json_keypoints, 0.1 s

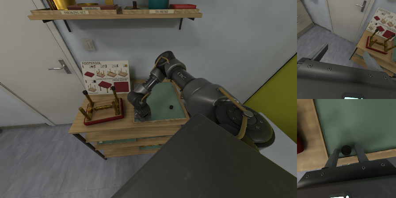R 452 -292 850, 28 -20 -94, -57 -82 0, 50. L 473 393 1266, 79 -17 -59, -27 -96 -9, 110. Base. Head -41 46. Camera 111 -53 1486, 52 -45 -72, -66 -76 0
{"right": {"points": [418.7, -268.6, 962.5, 472.2, -263.3, 849.6, 432.0, -321.1, 849.7]}, "left": {"points": [378.3, 413.0, 1336.6, 455.7, 330.5, 1260.3, 490.8, 455.2, 1271.9]}, "base": [0.0, 0.0, 0.000], "head": [-0.715, 0.804]}

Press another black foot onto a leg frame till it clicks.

{"right": {"points": [419.3, -269.3, 959.3, 473.1, -263.9, 846.5, 432.9, -321.7, 846.5]}, "left": {"points": [378.0, 413.4, 1336.5, 455.4, 330.9, 1260.2, 490.5, 455.5, 1271.8]}, "base": [-0.1, 0.0, 0.000], "head": [-0.713, 0.804]}
